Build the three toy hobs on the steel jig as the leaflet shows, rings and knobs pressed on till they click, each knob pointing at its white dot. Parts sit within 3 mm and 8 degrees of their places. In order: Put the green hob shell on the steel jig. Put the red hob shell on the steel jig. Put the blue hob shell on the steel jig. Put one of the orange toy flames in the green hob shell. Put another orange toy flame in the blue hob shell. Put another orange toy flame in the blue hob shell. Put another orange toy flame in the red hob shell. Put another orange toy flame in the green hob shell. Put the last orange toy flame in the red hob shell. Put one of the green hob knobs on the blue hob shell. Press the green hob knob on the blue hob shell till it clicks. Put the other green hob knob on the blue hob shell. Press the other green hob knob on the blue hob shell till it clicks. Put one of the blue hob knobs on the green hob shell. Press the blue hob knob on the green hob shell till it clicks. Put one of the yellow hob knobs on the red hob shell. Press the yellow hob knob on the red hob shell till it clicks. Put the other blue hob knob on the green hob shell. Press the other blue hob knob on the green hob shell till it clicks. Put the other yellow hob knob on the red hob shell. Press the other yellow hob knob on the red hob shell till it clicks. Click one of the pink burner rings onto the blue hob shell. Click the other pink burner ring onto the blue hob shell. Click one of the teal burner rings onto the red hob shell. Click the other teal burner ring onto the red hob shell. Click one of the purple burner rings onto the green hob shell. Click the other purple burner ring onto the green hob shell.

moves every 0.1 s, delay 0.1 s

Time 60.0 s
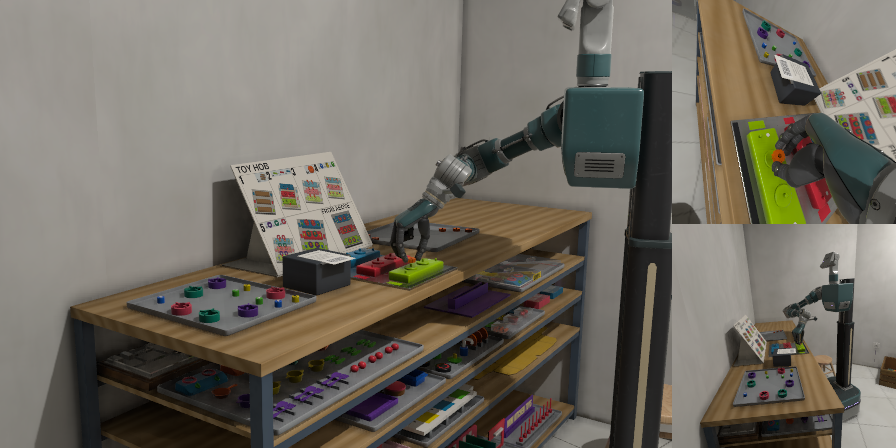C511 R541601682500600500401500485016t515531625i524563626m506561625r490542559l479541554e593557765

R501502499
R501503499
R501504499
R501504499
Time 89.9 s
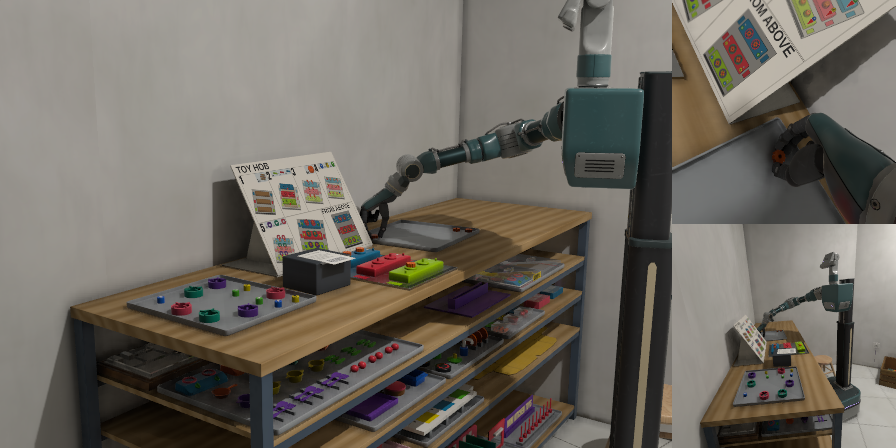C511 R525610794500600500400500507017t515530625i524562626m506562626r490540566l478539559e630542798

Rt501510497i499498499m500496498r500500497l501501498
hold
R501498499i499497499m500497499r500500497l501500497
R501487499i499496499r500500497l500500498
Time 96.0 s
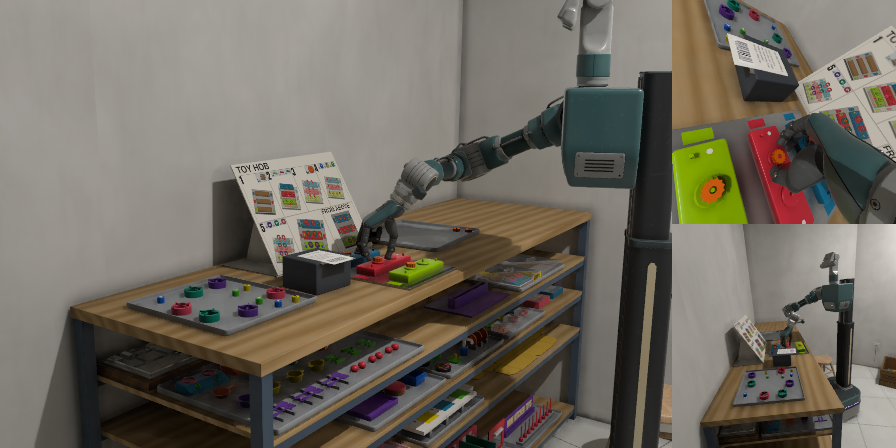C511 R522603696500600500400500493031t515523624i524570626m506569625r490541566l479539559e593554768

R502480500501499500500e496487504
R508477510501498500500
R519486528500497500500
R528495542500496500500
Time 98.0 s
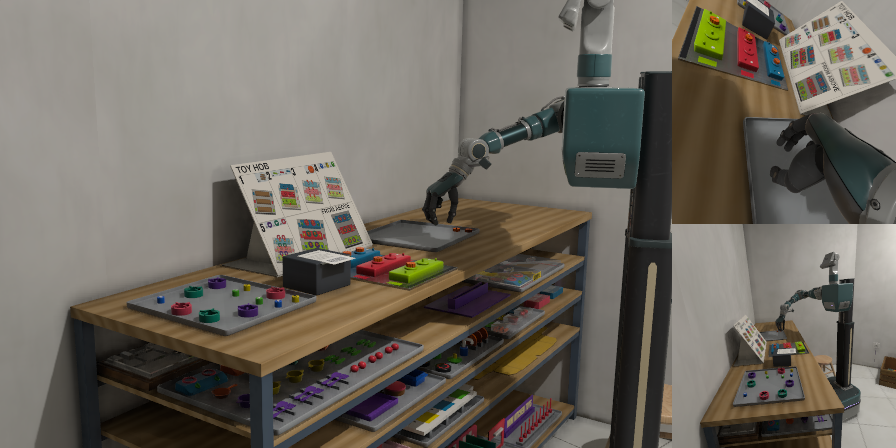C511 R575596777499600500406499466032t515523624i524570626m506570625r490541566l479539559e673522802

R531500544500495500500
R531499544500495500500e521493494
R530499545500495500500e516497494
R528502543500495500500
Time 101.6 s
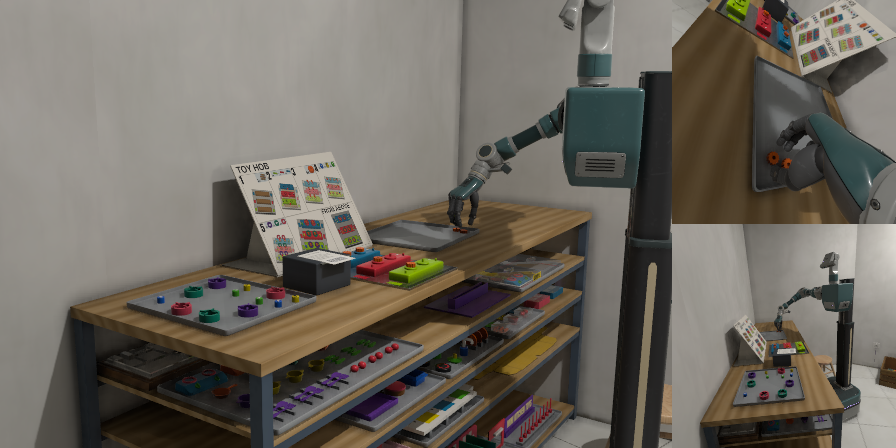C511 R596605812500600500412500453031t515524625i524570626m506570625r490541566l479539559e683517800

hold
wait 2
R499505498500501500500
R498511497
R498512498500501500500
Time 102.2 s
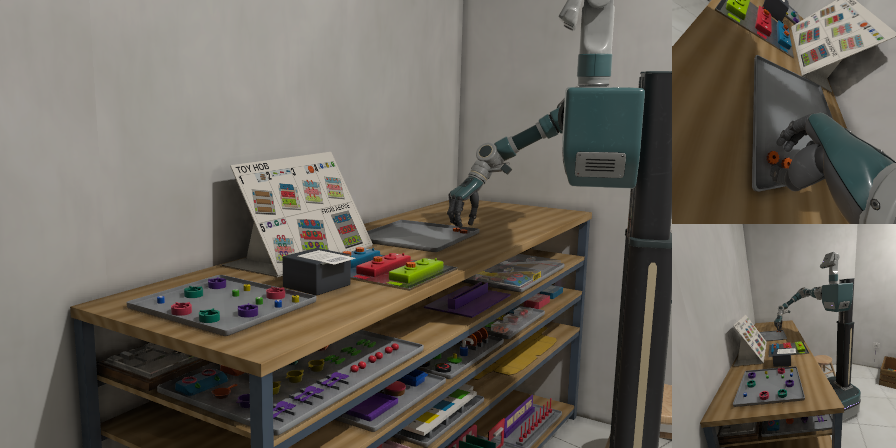C511 R596606812500600500411500454031t515524625i524570626m506570625r490541566l479539559e682517800

R499510499
R501506498
hold
hold
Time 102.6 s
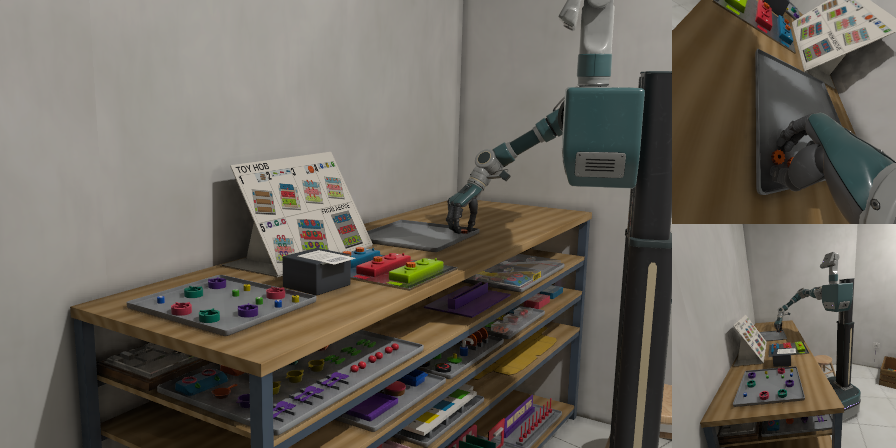C511 R596611812500600500411500454031t515524625i524570626m506570625r490541566l479539559e680519800

Rt500506500i500494500m500495500
hold
Rt500506500i500494500m500495500
Rt500507499i500494500m500495500
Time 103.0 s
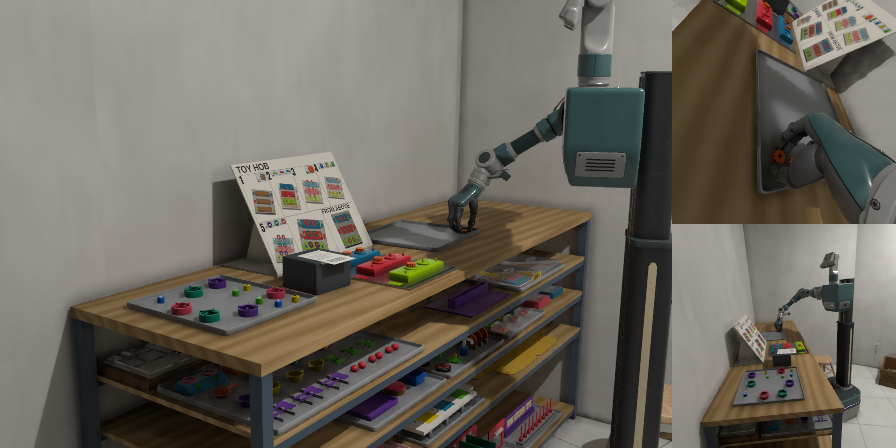C511 R596610812500600500411500454023t515527625i524565626m506565625r490541566l479539559e680518800

Rt500507499i500494500m500495500
Rt500507500i500494500m500495500
Rt501504499i499498499m500499499
Rt501508497i499497498m500497498r500500498l500500499
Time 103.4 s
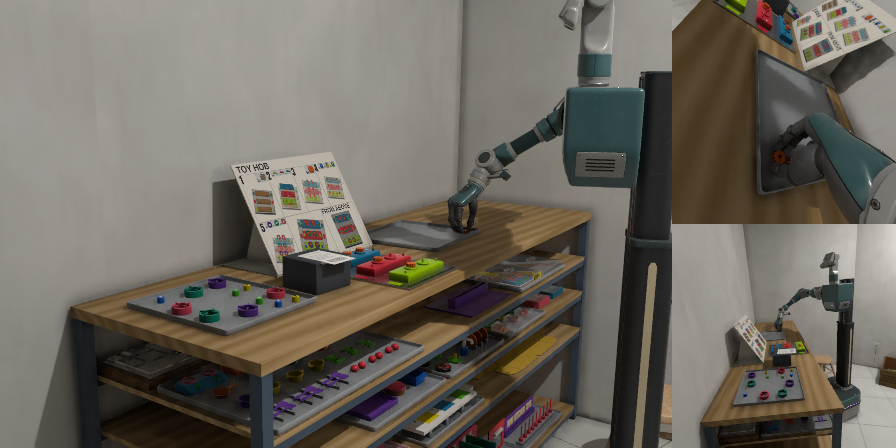C511 R596610812500600500411500454016t514530626i524560626m506561626r490541566l479539559e680518800

R500493499t502509497r500500497l500500497
R500480499t502510498i499495499m500495499
R497469493500502500500t501509498r500500497l501501497
R494465483500503500500i499494499r500500497
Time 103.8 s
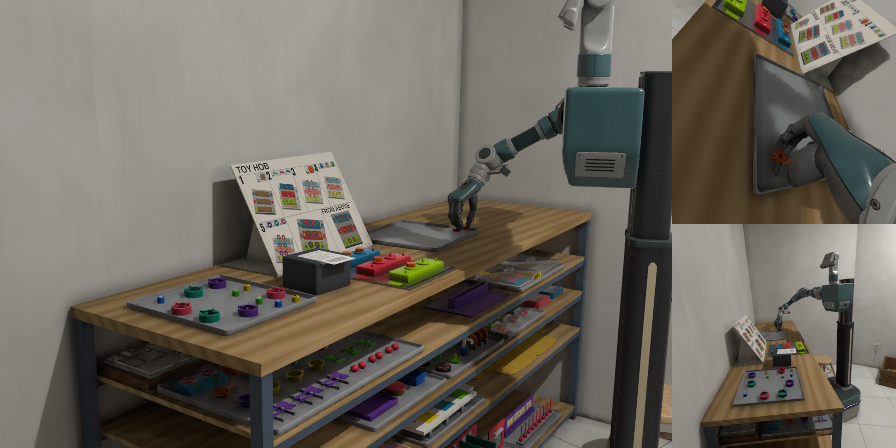C511 R596605811500600500411500455015t515531625i524561626m506562626r490541563l479539556e682518800

R489472470500503500500l500501498
R484486458500503500500r500500497l500500498
R481496450500504500500
R480499448500504500500m500496498r499501498l500501498
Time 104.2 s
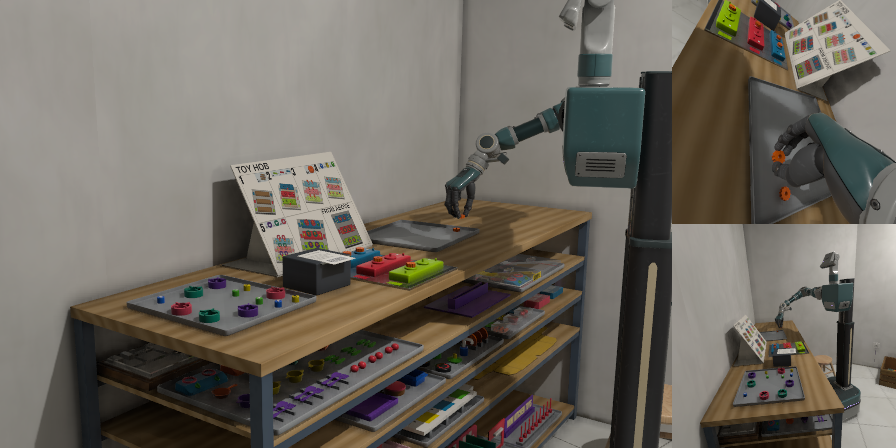C511 R590596797500600500409500459015t515531625i524561626m506561626r491541560l479540554e685515798

R480499447500504500500
R480499447500504500500
R480500448500504500500r500501499
R480500448500504501500
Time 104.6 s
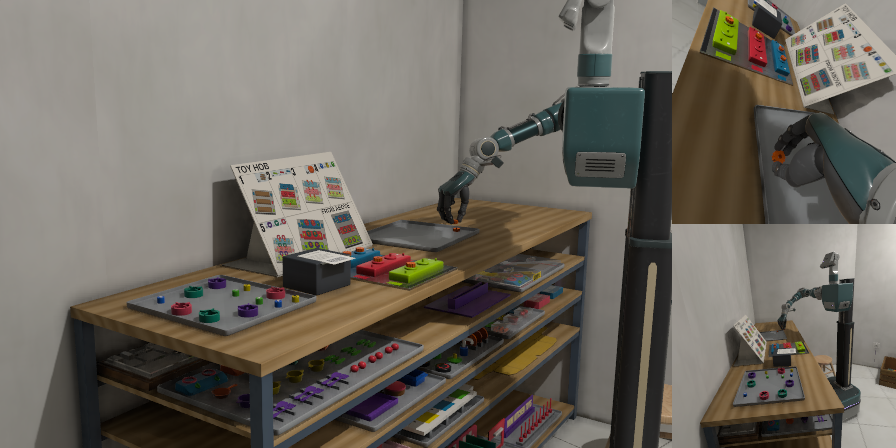C511 R582596775500600500407500464015t515531625i524561626m506561626r490541558l478541552e679517801

R481500448500504501500
R481499448500504500500
R481499448500504500500e457521503
R481499448500504500500
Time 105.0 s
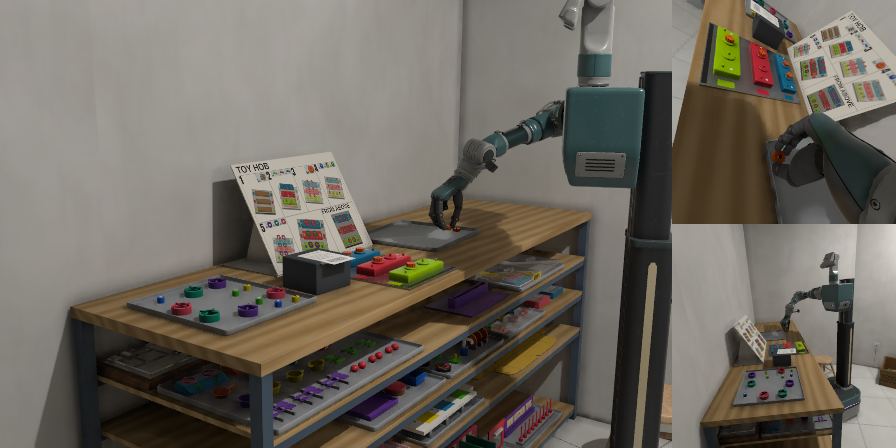C511 R573596754500600500405500469015t515531625i524561626m506561626r490542558l478541552e666526803

R480499449500504501500
R481500448500504500500
R481500448500504500500
R481500448500504500500
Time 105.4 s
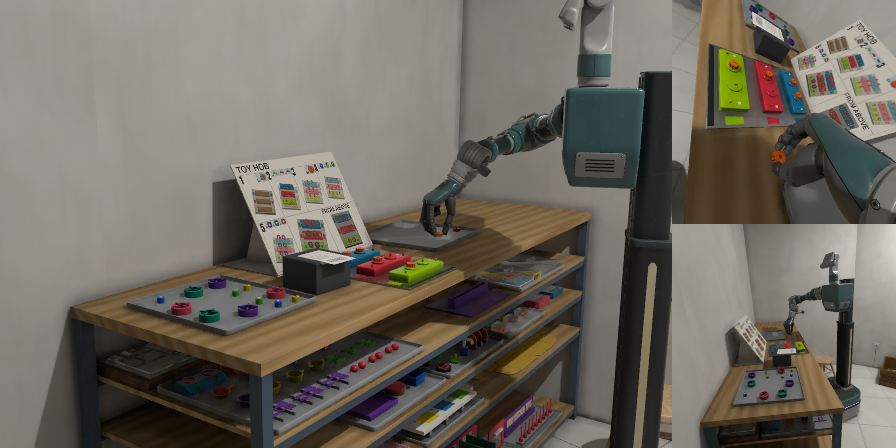C511 R564596732500600500403500475015t515531625i524560626m506561626r490542558l478541552e644537802

R481500448500504500500e444524476
R481499448501504501500e444521471
R481500449501503501500e447520466
R482502450500503500500e453519463
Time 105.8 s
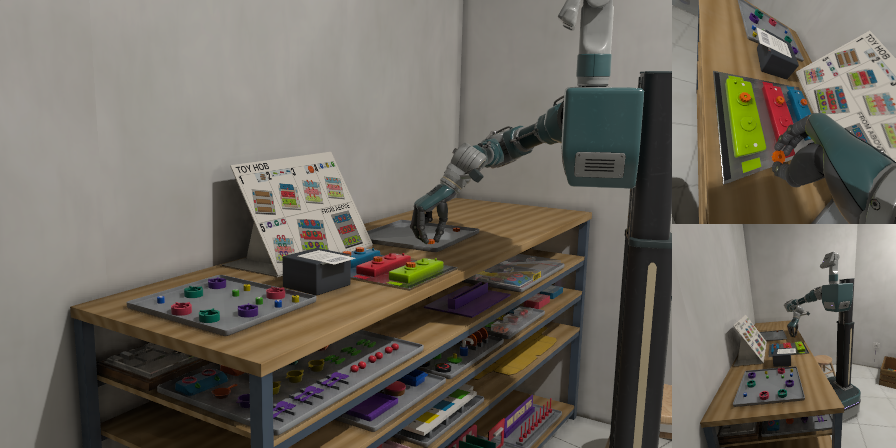C511 R556596710500600500402500481015t515531625i524561626m506561626r490542558l478541552e619548792

R485505458500503500500e464516467
R491510471
R496511484500501501500
R499507493
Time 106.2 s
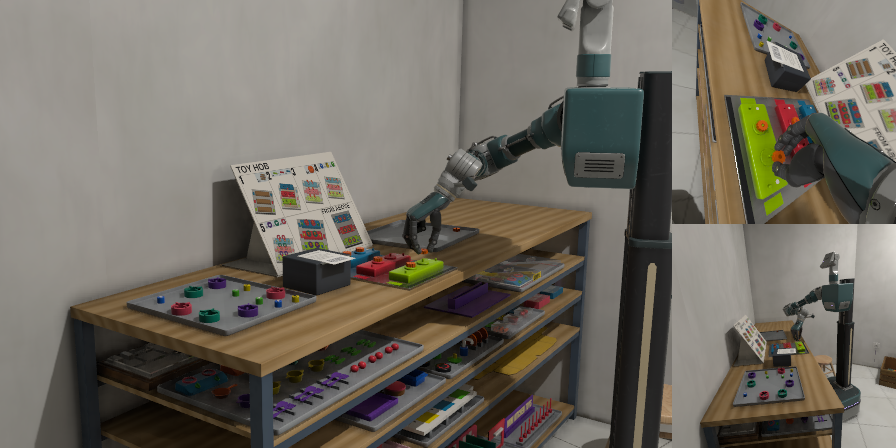C511 R550599695500600500401500484015t515531625i524561626m506561626r490542558l478541552e603555778

hold
hold
hold
R500501499500505500500
R501501498500508500500
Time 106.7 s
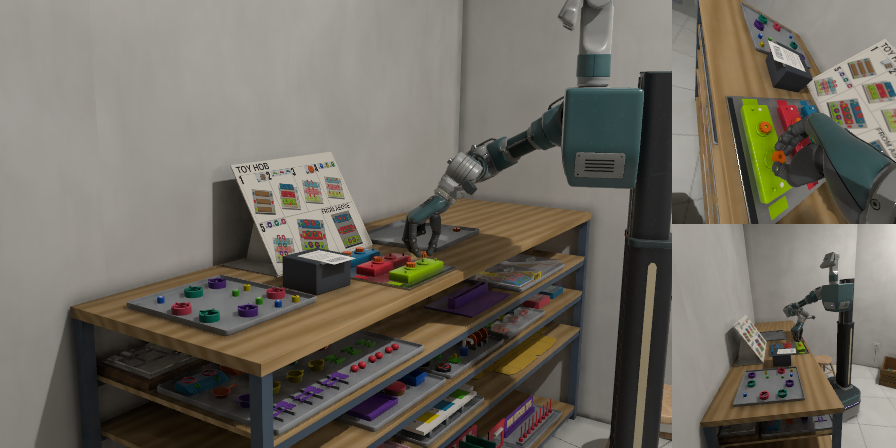C511 R550600694499600500401499485015t515531625i524561626m506561626r490542558l478541552e603556776

R501502497501506500500
R501503498
R501504499
R500504500500500500500
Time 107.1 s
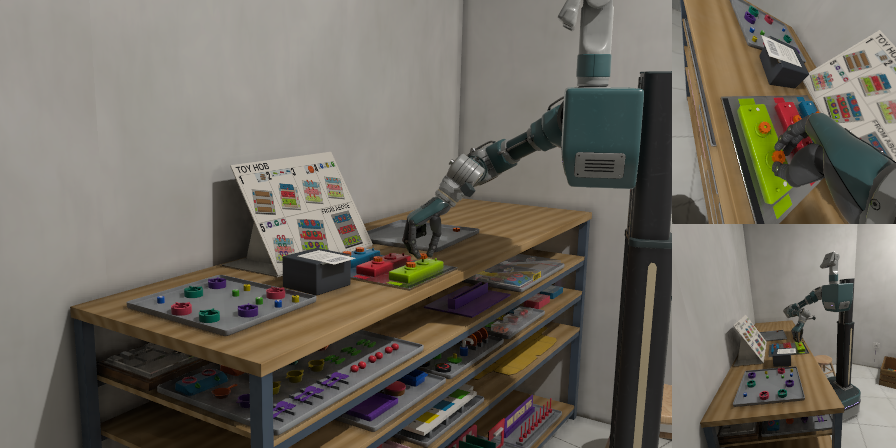C511 R550601693500600500400500493015t515531625i524561626m506561626r490542558l478541552e602558774

R500504499
R501504499
R501503499
hold
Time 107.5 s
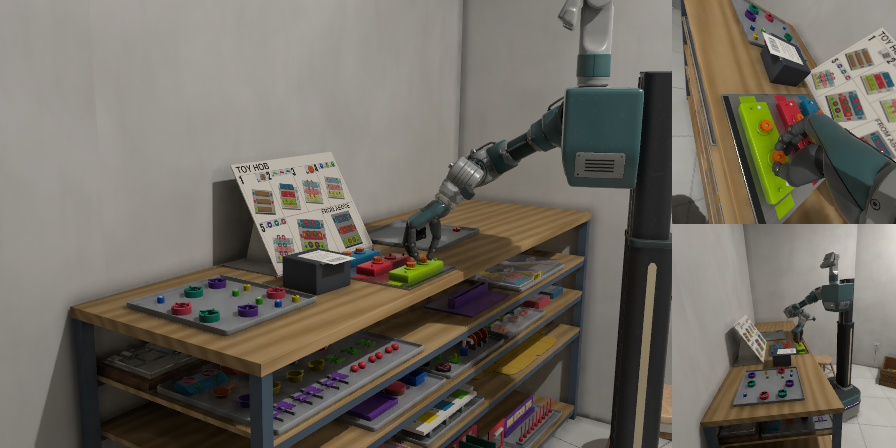C511 R550603693500600500400500493015t515531625i524561626m506561626r490542558l478541552e602559774

hold
Rt501507499i499496499m500497499
Rt500502500i500499500m500499500
Rt500499500i500501500m500501500
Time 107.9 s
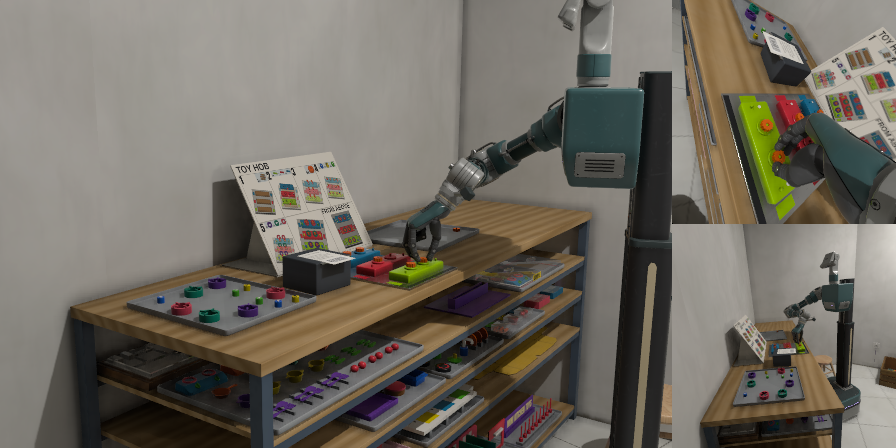C511 R550604694500600500400500493015t515531625i524560626m506561626r490542558l478541552e602559774

Ri500501500m500501500
Rt500498500i500502500m500502500
Rt500498500i500503500m500503500
Rt500495500i500507500m500506500r500500501l500499501
Rt501495499i500508499m500506499r500500503l500499504
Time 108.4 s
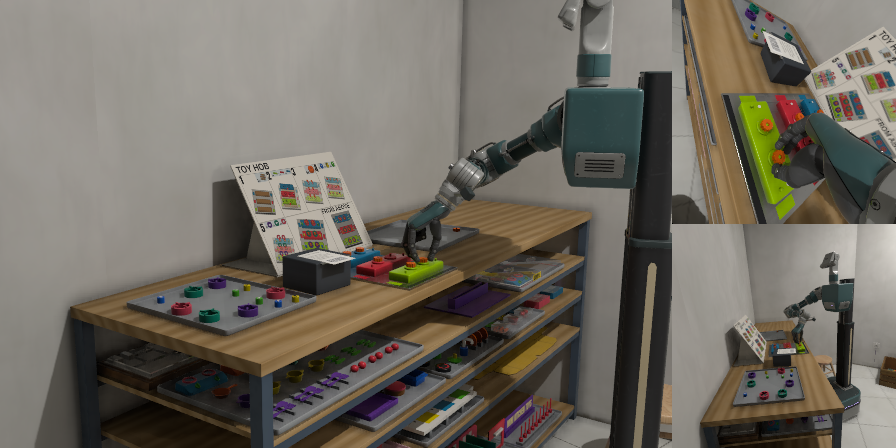C511 R550604694500600500400500493022t514528625i524564626m506565626r490542558l478541552e603559774

R501499498i500505499r500499504
Rm500502500r500500504l500500503
Rr500500503
Rr500500502l500500502
Rr500500502
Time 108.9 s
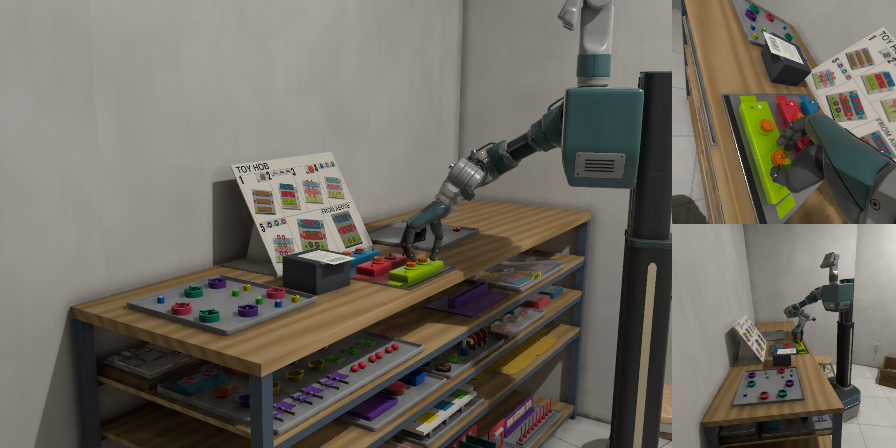C511 R550604693500600500400500493032t515523624i524570625m506570625r490542563l478540557e602559774

hold
Rr500499501l501500501
Rr500499501
R500498499l501499501
R500486500r500499501
R502476504e497486507
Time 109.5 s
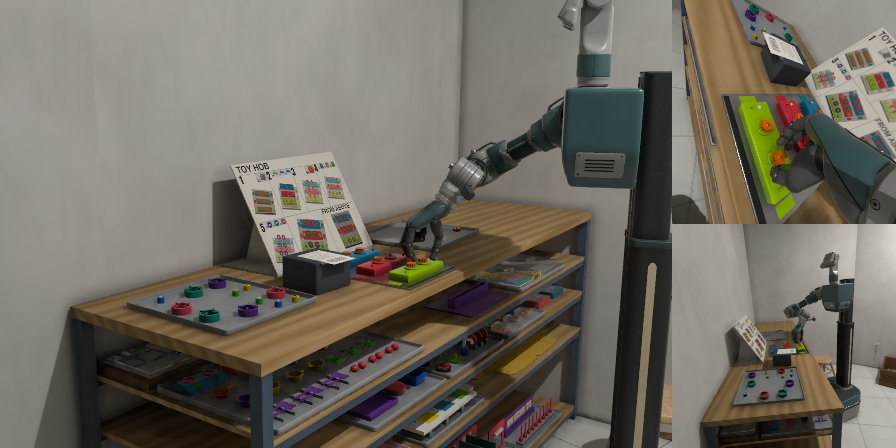C511 R550603693500600500400500493032t515523624i524570625m506570625r490541565l479540559e602559774

R508480522500501500500e512484521
R514491541e532484535
R518497551500502500500
R519499552
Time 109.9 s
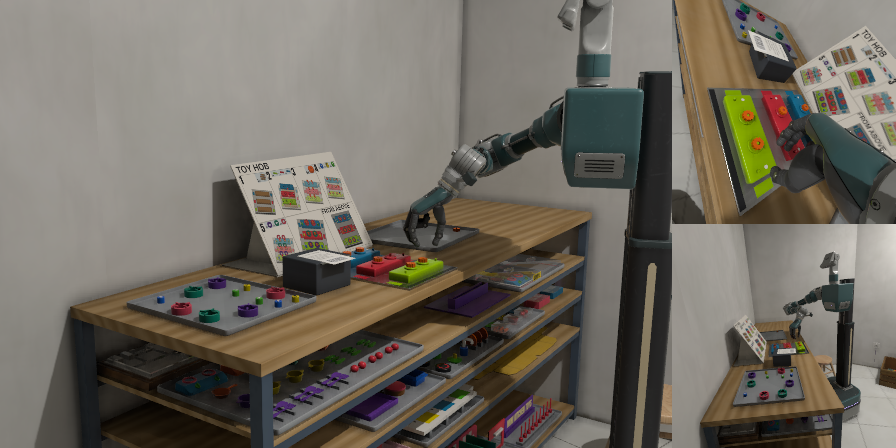C511 R554596706499600500400499494032t515523624i524570625m506570625r490540566l479539559e608553782

R518500551500502499500
R518500551
R518500551500501500500t500501500
R518500551500502500500e556470520
